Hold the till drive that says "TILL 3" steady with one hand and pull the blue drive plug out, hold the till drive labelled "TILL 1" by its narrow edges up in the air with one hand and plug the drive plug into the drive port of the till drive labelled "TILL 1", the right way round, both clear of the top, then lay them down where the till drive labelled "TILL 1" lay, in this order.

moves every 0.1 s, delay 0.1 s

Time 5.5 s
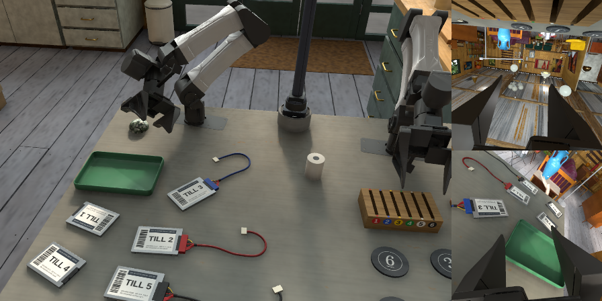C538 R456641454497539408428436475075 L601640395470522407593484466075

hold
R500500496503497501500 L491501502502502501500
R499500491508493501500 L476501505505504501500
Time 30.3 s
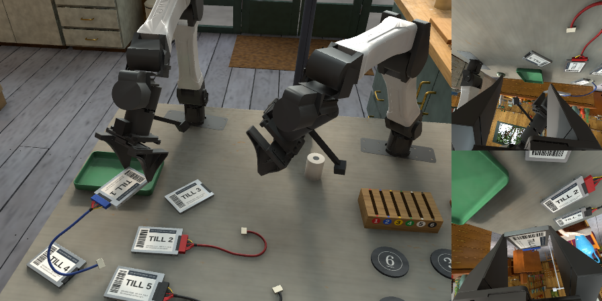C538 R450646411466584458576498434069 L520635410440572534447496415073

R480503484499534501500
R480505484499534501500
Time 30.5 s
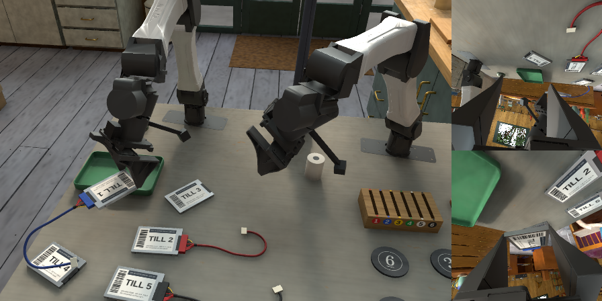C538 R445646407455584469555498416069 L520635410440572534447496415073

R480506484499534501500
R481508484499534501500
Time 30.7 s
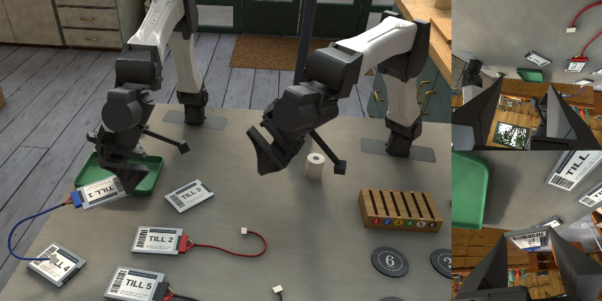C538 R442647404450584479535497406069 L520635410440572534447496415073

R481510486500534502500
R480513486500534502500
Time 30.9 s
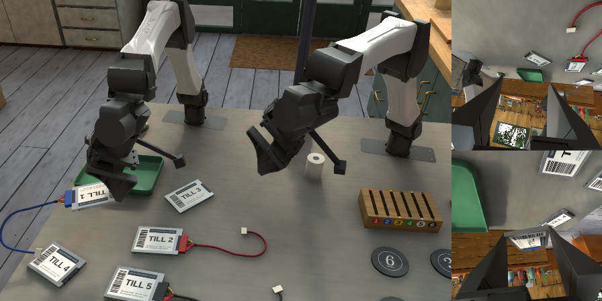C538 R439649401446584490514497401069 L520635410440572534447496415073

R480517487500533502500
R482523488500529502500
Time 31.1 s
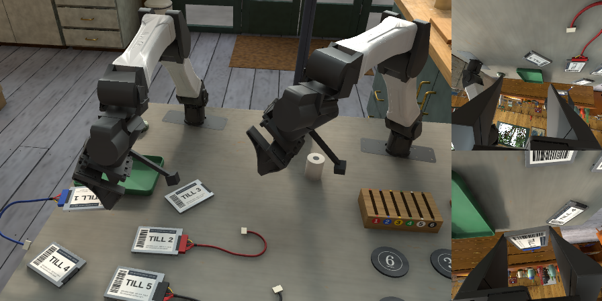C538 R435652398445583501492497400069 L520635410440572534447496415073

R486530492501523501500
R491536495501514501500
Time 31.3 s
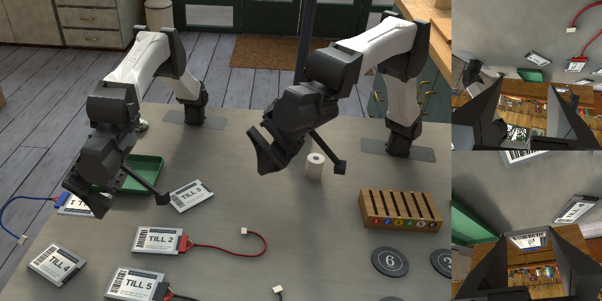C538 R433658396446583510477497403069 L520635410440572534447496415073

R496539498
R497532500
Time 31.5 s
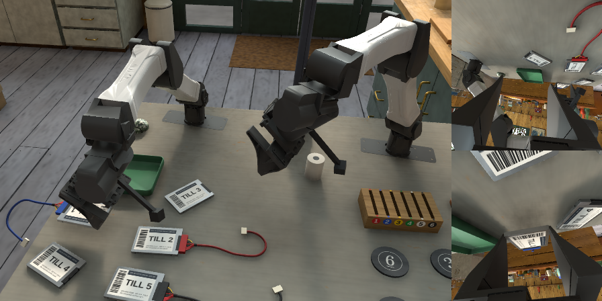C538 R432663396446583513472497404069 L520635410440572534447496415073

R497522501
R498514500
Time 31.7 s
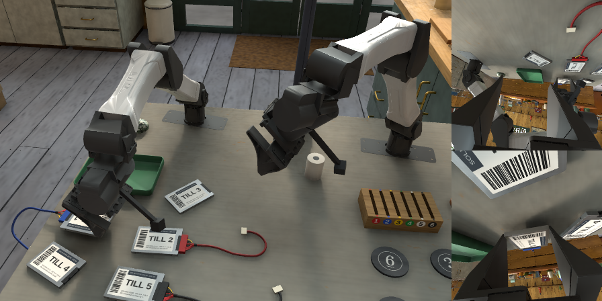C538 R432670396446583514472497404069 L520635410440572534447496415073

R498509500
R497505500
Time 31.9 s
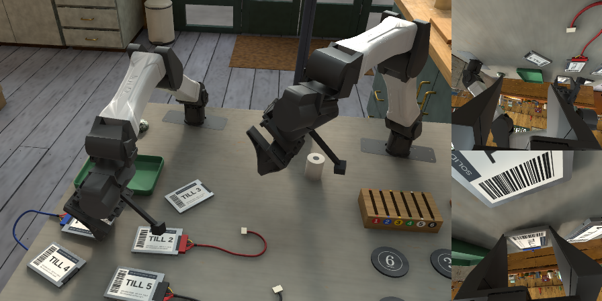C538 R432671396446583514472497404069 L520635410440572534447496415073

hold
hold
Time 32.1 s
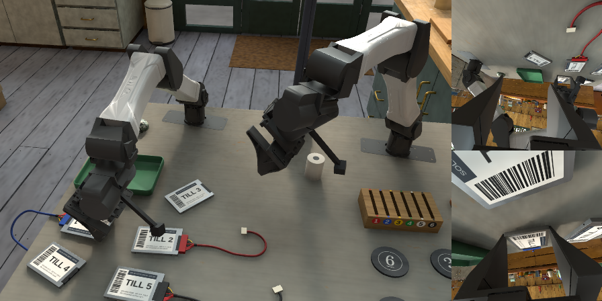C538 R431671396445583514472497404069 L520635410440572534447496415073

hold
hold
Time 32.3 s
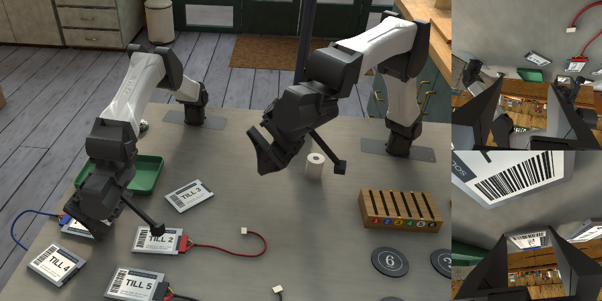C538 R431671396445583514472497404069 L520635410440572534447496415073

R500502500500500500510
hold
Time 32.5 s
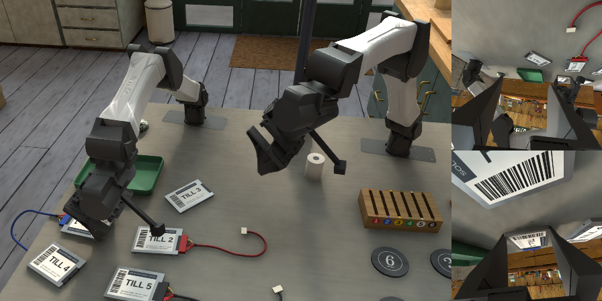C538 R431671396445583514472497404075 L520635410440572534447496415073

hold
R500501499
R500497499
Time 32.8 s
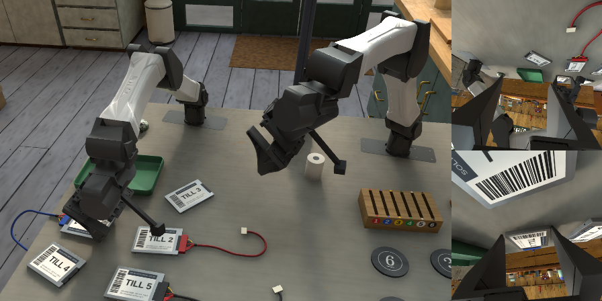C538 R431671396445583514472497404075 L520635410440572534447496415073

R501491499
R504481498
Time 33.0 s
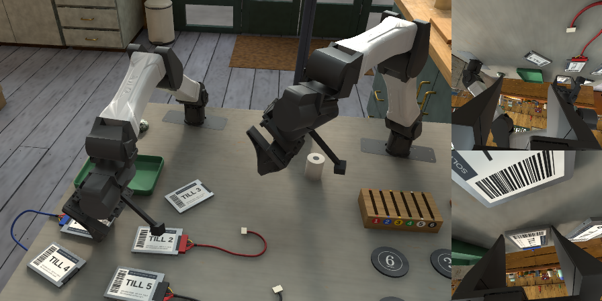C538 R432670396445583514472497404075 L520635410440572534447496415073

R508471498
R514463496499499499500
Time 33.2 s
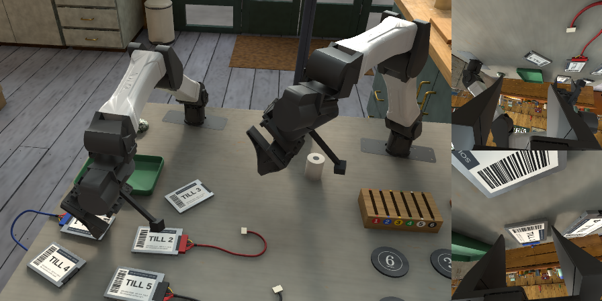C538 R433664395445583513472497404075 L519635410440572534447496415073

R519460496498497499500
R519464496497495499500
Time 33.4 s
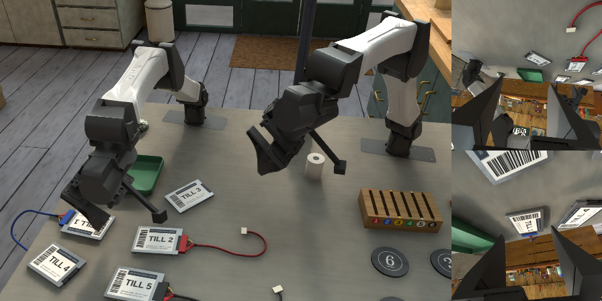C538 R435659395445583512473496404075 L519635410440572534447496415073

R515470496496495499500
R509480497497496499500
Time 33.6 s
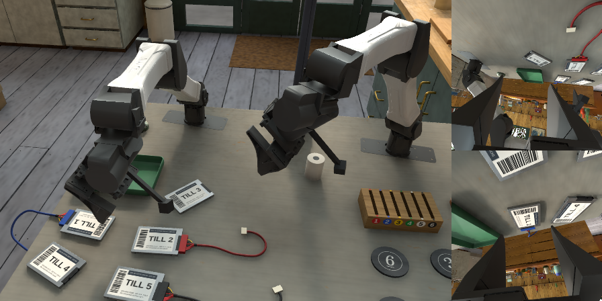C538 R438653394445583509476494403075 L519635410440572534447496415073

R505490499
hold
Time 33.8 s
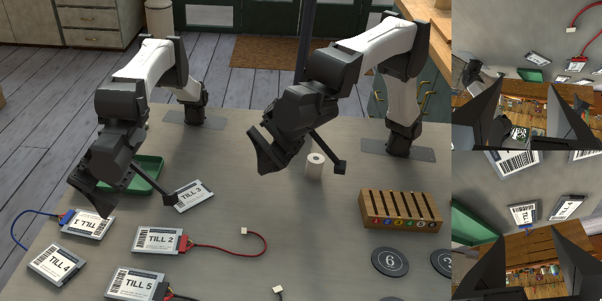C538 R440649393445584506478492403075 L520635410440572534447496415073

hold
hold
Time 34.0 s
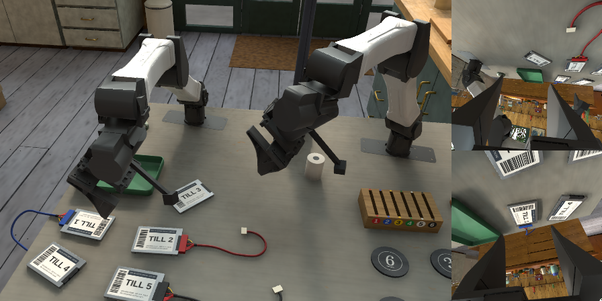C538 R440649393445584506478492403075 L520635410440572534447496415073

hold
hold
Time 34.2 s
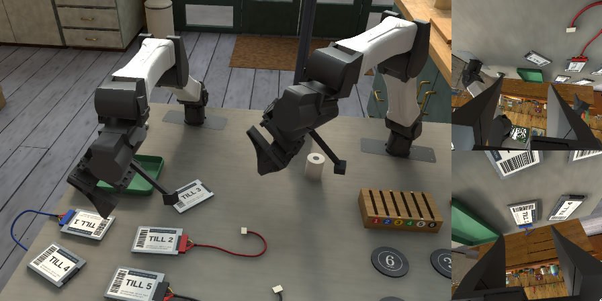C538 R440649393445584506478492403075 L519635410440572534447496415073

hold
hold
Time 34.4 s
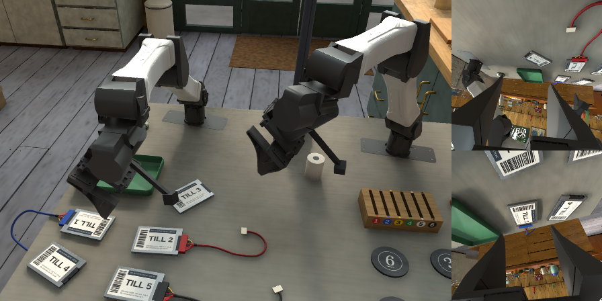C538 R440649393445584506478492403075 L519635410440572534447496415073

hold
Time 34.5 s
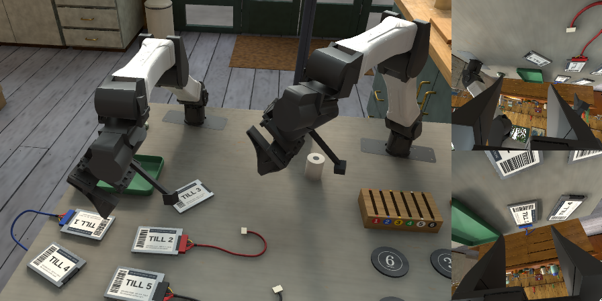C538 R440649393445584506478492403075 L519635410440572534447496415073

hold
hold
hold
hold
hold
hold
hold
hold
hold
hold
hold
R501498501
done
